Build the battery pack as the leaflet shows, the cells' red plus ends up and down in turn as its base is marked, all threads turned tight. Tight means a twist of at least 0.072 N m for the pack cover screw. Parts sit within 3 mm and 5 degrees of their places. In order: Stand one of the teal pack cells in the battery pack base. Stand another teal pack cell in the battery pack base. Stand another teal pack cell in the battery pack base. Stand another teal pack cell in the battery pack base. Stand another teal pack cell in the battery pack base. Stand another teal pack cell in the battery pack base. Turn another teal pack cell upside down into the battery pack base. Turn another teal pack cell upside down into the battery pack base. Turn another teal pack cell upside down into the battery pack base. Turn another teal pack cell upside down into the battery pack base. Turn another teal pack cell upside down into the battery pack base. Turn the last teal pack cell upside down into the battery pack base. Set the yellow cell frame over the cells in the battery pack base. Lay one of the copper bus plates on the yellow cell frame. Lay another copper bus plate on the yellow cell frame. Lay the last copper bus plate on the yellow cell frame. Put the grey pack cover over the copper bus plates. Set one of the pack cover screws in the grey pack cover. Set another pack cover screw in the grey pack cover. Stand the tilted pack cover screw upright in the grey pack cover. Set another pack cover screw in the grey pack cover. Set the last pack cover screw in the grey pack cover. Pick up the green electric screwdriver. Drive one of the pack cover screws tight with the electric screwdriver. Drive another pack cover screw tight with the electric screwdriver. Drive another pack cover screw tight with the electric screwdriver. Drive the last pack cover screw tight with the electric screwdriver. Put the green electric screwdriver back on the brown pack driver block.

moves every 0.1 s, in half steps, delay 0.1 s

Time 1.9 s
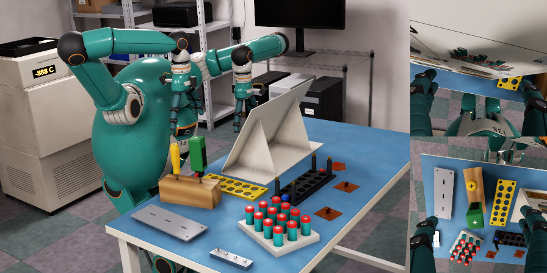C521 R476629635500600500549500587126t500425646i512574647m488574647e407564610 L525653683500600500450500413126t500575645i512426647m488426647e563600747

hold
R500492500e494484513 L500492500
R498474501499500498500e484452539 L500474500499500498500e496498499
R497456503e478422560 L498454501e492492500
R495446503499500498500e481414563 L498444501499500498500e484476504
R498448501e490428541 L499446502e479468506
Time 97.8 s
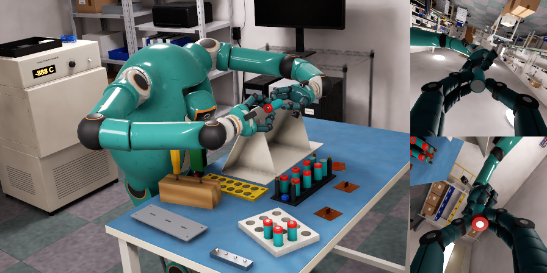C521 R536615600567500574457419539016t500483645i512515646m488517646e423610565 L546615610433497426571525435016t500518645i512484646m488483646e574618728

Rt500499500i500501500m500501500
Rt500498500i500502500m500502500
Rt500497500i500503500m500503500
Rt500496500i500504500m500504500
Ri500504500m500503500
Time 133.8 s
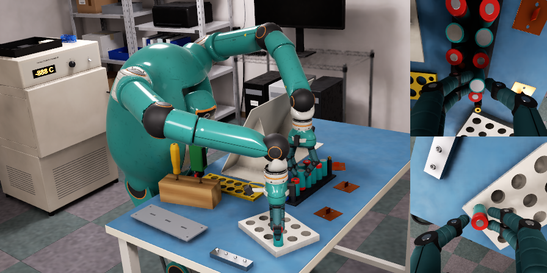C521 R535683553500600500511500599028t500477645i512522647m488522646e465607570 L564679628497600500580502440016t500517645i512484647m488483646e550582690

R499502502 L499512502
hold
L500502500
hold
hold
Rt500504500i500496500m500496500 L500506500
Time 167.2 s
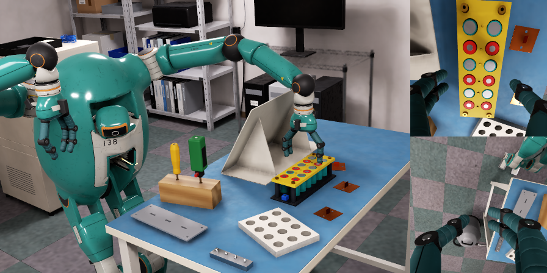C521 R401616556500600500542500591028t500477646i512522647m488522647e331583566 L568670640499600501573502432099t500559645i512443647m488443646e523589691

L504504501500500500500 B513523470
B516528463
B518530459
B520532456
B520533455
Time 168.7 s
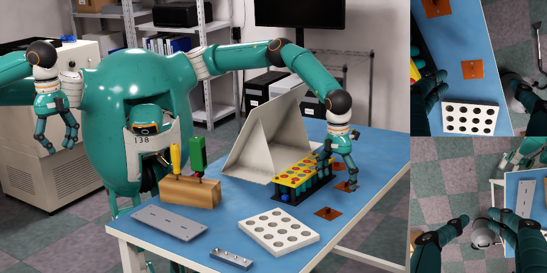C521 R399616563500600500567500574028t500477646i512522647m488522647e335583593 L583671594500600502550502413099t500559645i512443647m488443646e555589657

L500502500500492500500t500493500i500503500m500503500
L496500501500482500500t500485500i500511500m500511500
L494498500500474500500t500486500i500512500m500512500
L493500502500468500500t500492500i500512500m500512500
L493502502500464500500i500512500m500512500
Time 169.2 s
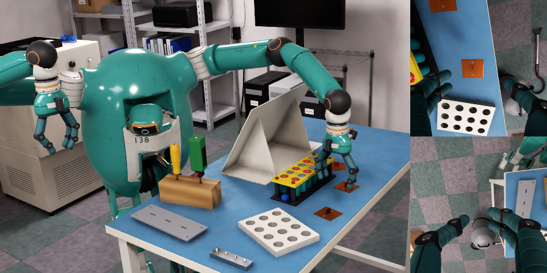C521 R399616563500600500567500574028t500477646i512522647m488522647e335583593 L583671594499600501562502422075t500545645i512453647m488453646e555588658

L493502502498462499500t500498500i500512500m500512500
L491502502498460499500t500495500i500512500m500512500
L491502504500462500500t500492500i500512500m500512500
L493502502500462500500t500488500i500512500m500512500e505500506
L493500502500462500500t500488500i500512500m500512500
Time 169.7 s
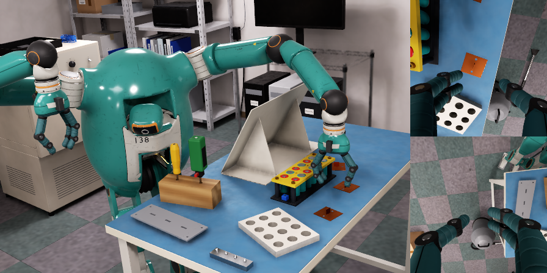C521 R399616563500600500567500574028t500477646i512522647m488522647e335583593 L580671594499600501584501446054t500540645i512469647m488469647e555586659

L493502502500462500500t500488500i500512500m500512500
L492500500498462499500t500488500i500505500m500507500
L491506502500462500500t500488500i500506500m500505500
L493512502500464500500t500499500i500502500m500502500e503508503
L494540500500470500500t500497499i500507499m500506499e504524499
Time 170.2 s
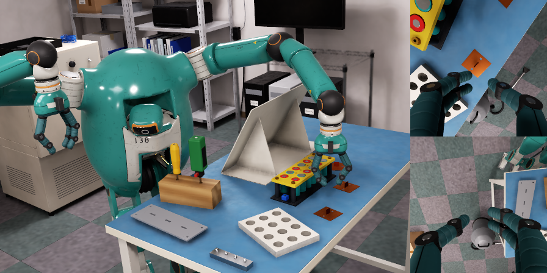C521 R399616563500600500567500574028t500477646i512522647m488522647e335583593 L578672595500600500599500483020t500520645i512483647m488483647e556585660

L497566503500476500500t500498500i500501500m500501500
L498572501500488500500t500495499i500502499m500502499
L501550498498496499500t500498500i500499500m500499500
L498528499i500501500m500501500
L498510501t500497499i500503499m500503499
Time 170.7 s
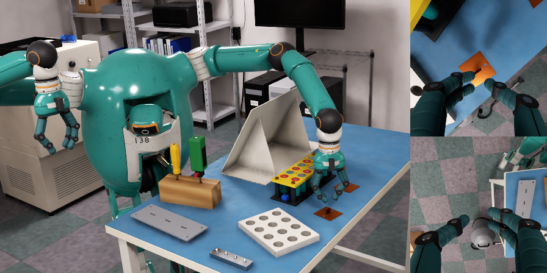C521 R399616563500600500567500574028t500477646i512522647m488522647e335583593 L578686595500600500600500498014t500517645i512486646m488486646e556593658

Lt500501500i500499500m500499500
Lt500497499i500502499m500501499
Lt500495498i500504499m500503499
Lt500494498m500504499
L501502498t500495498i500504499m500504499
L504510495505500504500t500504502i500497501m500497501
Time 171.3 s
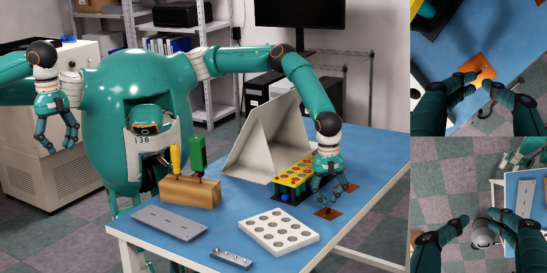C521 R399616563500600500567500574028t500477646i512522647m488522647e335583593 L577687595500600500600500498006t500512643i512490645m488489645e556594657

L504520493508500509500t500504503i500495502m500495502
L504528495508500509500
L501528496505500506500
L501526498
L500522500i500499500
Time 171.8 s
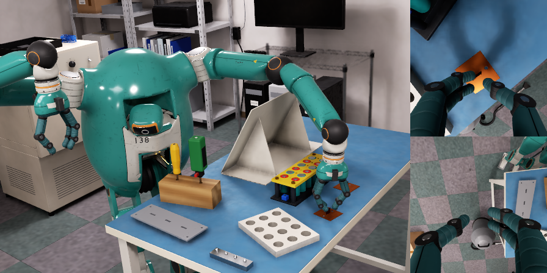C521 R399616563500600500567500574028t500477646i512522647m488522647e335583593 L578693594494600505600506498012t500515645i512487647m488486646e553603652

hold
L501504498
hold
Lt500496500i500504500m500504500
Lt500495500i500505500m500505500
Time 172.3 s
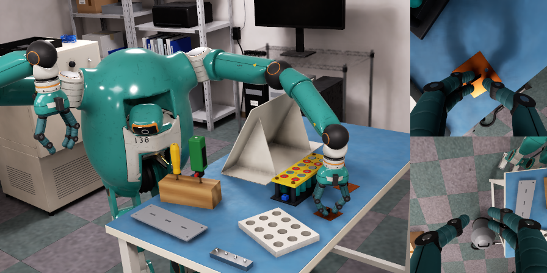C521 R399616563500600500567500574028t500477646i512522647m488522647e335583593 L578695594494600505600506498012t500515645i512486647m488486647e552605652

Lt500495500i500505500m500505500
Lt500495500i500505500m500505500
Lt500496500i500505500m500505500
Lt500498500i500501500m500503500
Lt500497498i500504498m500503498
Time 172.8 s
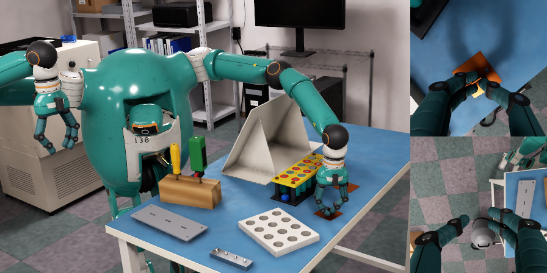C521 R399616563500600500567500574028t500477646i512522647m488522647e335583593 L578695594494600505600506498000t500507645i512492647m488493647e552605652

Lt500493496i500507496m500505497
L500500500t500490496i500510496m500507497
Lt500496498i500505498m500503499
Lt500498500i500503500m500502500
Lt500498499i500503499
L500496500
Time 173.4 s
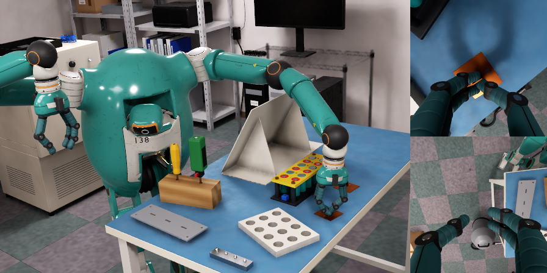C521 R399616563500600500567500574028t500477646i512522647m488522647e335583593 L578696594494600505600506498000t500505644i512495646m488496646e552605652

L500482500t500496499
L500460500
L500434500
L499414502t500496498i500504498
L492408512m500503499
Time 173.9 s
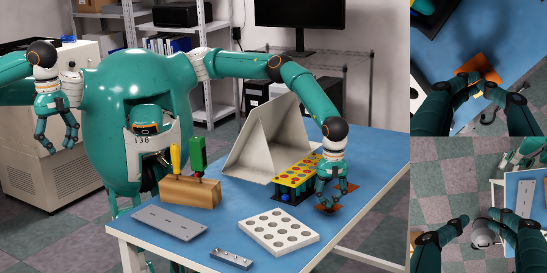C521 R399616563500600500567500574028t500477646i512522647m488522647e335583593 L578687594494600505600506498000t500504645i512494646m488496646e554599654

L484416527501496502500
L470448552501490502500
L456482573501486502500
L446496584501486504500
L447498582501486504500t500495498i500505498m500504498e525470578
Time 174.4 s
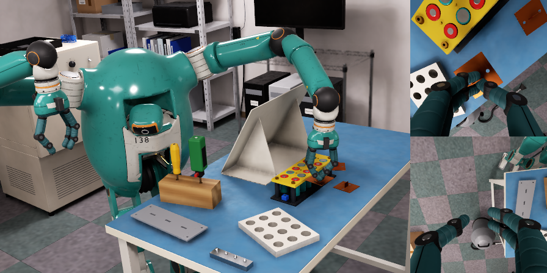C521 R399616563500600500567500574028t500477646i512522647m488522647e335583593 L570670607493600505600507506000t500504644i512495646m488496646e560578672

L447502582501486502500t500494497i500506498m500505498e526486583
L450504577501486502500t500492496i500507497m500506497e522496575
L465512556501490502500t500496499i500504499m500503499
L478516533501494502500
L489516516
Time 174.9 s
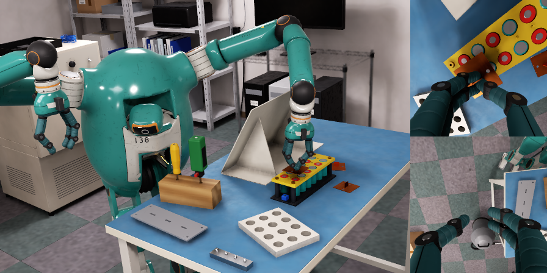C521 R399616563500600500567500574028t500477646i512522647m488522647e335583593 L558671626491600504598509517000t500504645i512495647m488496646e565576688

Lt500496498i500505498
L500500500t500495498i500506498m500504499
hold
hold
hold
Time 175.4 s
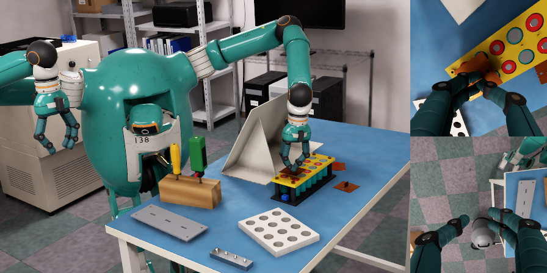C521 R399616563500600500567500574028t500477646i512522647m488522647e335583593 L557673627490599504598509518000t500504645i512495647m488496646e565577688

L501510502499500502500
L503518505499502504500
L503516505
L502510501
L500508500
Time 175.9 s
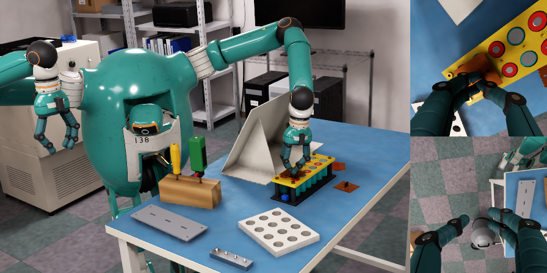C521 R399616563500600500567500574028t500477646i512522647m488522647e335583593 L558676627488599504598511517000t500504645i512495647m488496647e566578688

L500508500
L500506500
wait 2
Lt500496498i500504498
Lt500499499i500501499m500501499
Lt500501500i500499500m500499500
Lt500502500i500498500m500498500
Lt500503500i500497500m500496500
Lt500505500i500496500m500495500
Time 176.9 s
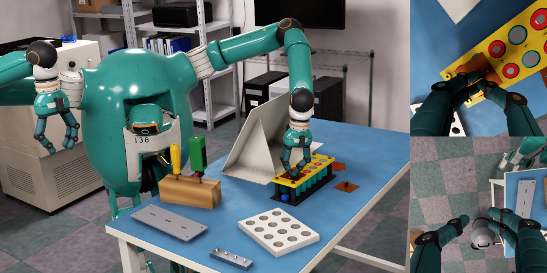C521 R399616563500600500567500574028t500477646i512522647m488522647e335583593 L558677627488599504598511517000t500506645i512494647m488495647e566579688

Lt500510500i500491500m500492500
Lt500508500i500494499m500493500
hold
Li500499500
L500498500t500502500
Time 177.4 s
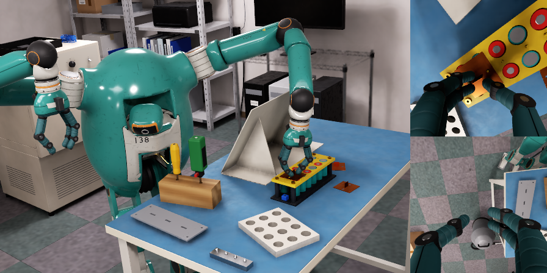C521 R399616563500600500567500574028t500477646i512522647m488522647e335583593 L558677627488599504598511517012t500515645i512486646m488486646e566579688

L500480500t500502501
L506462502t500500501
L533460508499502498500t500499500
L564472515497506495500
L586488519498508493500
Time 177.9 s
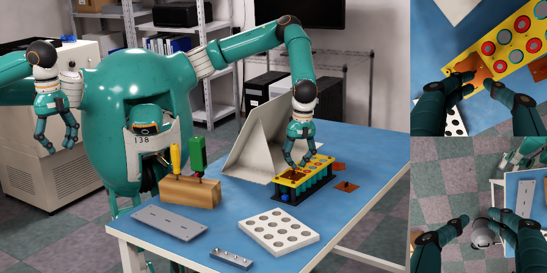C521 R399616563500600500567500574028t500477646i512522647m488522647e335583593 L562670628490599503598510515013t500516646i512486647m488486646e566577691

L596502520498508493500
L600508521498508493500
L600508521496508491500e503508503
L594512519496508491500e503510497
L589520518498508493500
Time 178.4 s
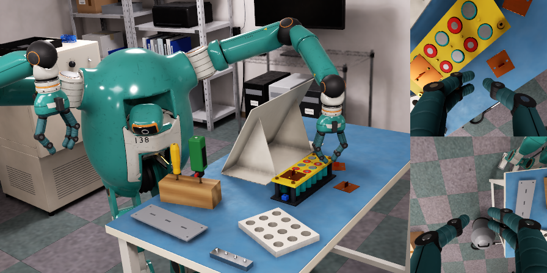C521 R399616563500600500567500574028t500477646i512522647m488522647e335583593 L592671634497600501600503507012t500515645i512486647m488486646e568580696

L563546514499506496500
L536564506499504496500
L516564503
L504550499
L500526500
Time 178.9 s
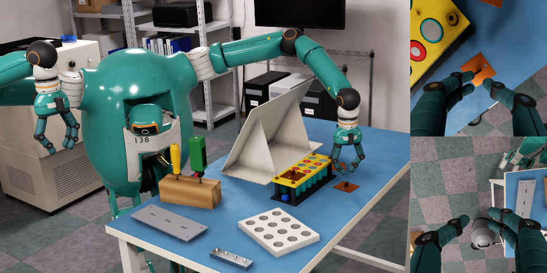C521 R399616563500600500567500574028t500477646i512522647m488522647e335583593 L601685636499600501600501504012t500515645i512486647m488486646e569588692

L500508500
L500500500
hold
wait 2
L502512494503500505500
L503524490506500508500
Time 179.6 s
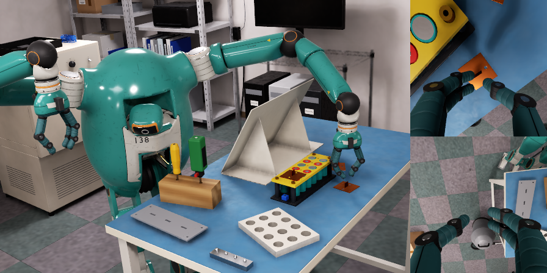C521 R399616563500600500567500574028t500477646i512522647m488522647e335583593 L601687636500600500600500504012t500515645i512486647m488486646e569589691

L503528490506500508500
L502526494505500506500
L501526498
L500524500
L500514500
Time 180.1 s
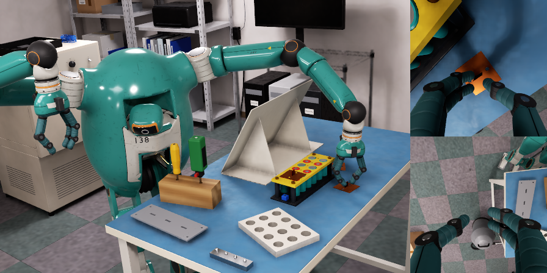C521 R399616563500600500567500574028t500477646i512522647m488522647e335583593 L602694634494600505600506504012t500515645i512486647m488486646e568596684

hold
hold
Lt500497500i500504500m500504500
Lt500496500i500505500m500505500
Lt500496500i500505500m500505500
Lt500496500i500506500m500505500
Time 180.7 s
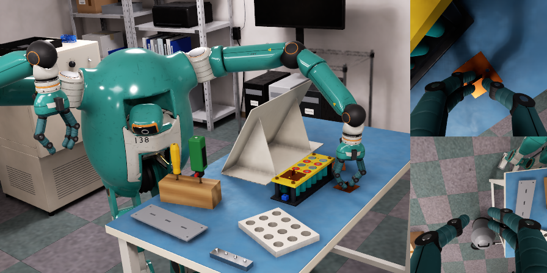C521 R399616563500600500567500574028t500477646i512522647m488522647e335583593 L602695634494600505600505504006t500512645i512489647m488489647e568597683

Lt500496500i500506500m500505500
Lt500496501m500505500
Lt500496501i500501500
Lt500498499i500503498m500502499
Lt500496497i500506497m500503498
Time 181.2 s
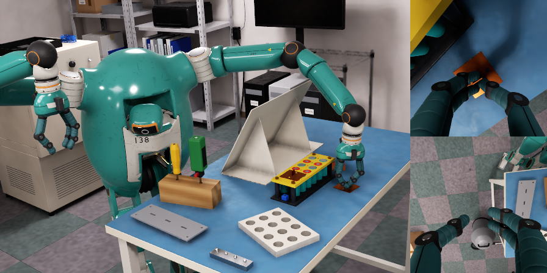C521 R399616563500600500567500574028t500477646i512522647m488522647e335583593 L602695634494600505600505504000t500506646i512494647m488495647e568597683

Lt500497497
L500496500t500496498m500504499
L500478500m500503499
L500454500i500504499
L500424500
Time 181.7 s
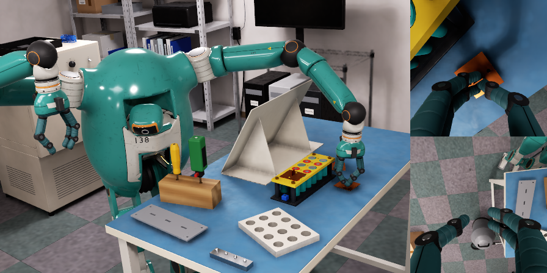C521 R399616563500600500567500574028t500477646i512522647m488522647e335583593 L602692634494600504600505504000t500506644i512496646m488497646e568596684

L496404501
L476408503501498502500
L452428509501494502500t500495498i500504498m500503499e496450536
L423458513501490502500t500494497i500505497m500504498e495456546
L402484515501488504500t500493497i500507497m500505498e497472545
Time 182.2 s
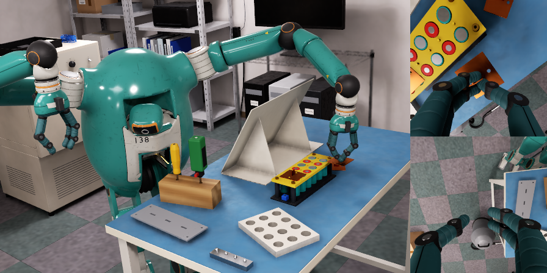C521 R399616563500600500567500574028t500477646i512522647m488522647e335583593 L594670635494600504600506507000t500506645i512496646m488497646e568583693

L394498515501486504500t500494497i500505498m500504498
L400500514501486504500t500493497i500506498m500504498
L426512512501490502500t500495498i500505498e502504523
L454520507499494502500t500493497i500506497e504510509
L478516504t500495498i500505498m500503499
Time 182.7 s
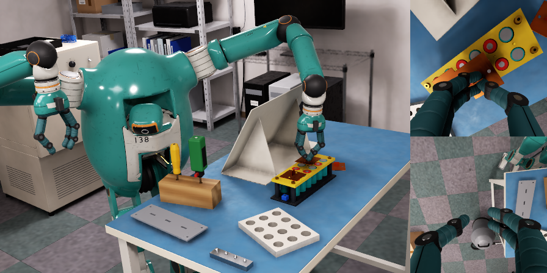C521 R399616563500600500567500574028t500477646i512522647m488522647e335583593 L569672640491600504598508518000t500506644i512496646m488498645e568579703

L494504500t500497498i500504498m500502499
hold
hold
L500510500501502502500
L502520501501504504500
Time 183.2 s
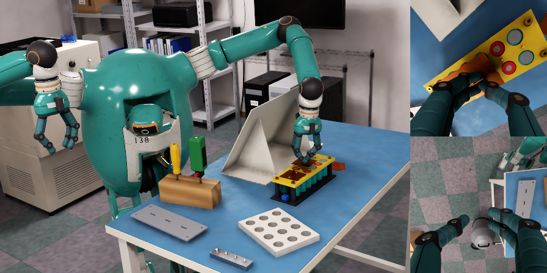C521 R399616563500600500567500574028t500477646i512522647m488522647e335583593 L568673640490599504598509518000t500506644i512497646m488498645e568579703

L502518501
L500512500
L498508499
L500508500
hold
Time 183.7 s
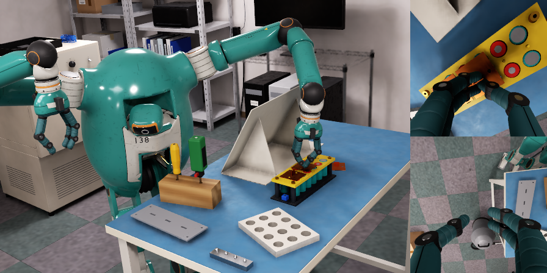C521 R399616563500600500567500574028t500477646i512522647m488522647e335583593 L568677640489599504598510516000t500506644i512497646m488498645e568581701

L500502500
hold
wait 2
Lt500497499i500503499
Lt500499500i500501500m500501500
Lt500501500i500499500m500499500
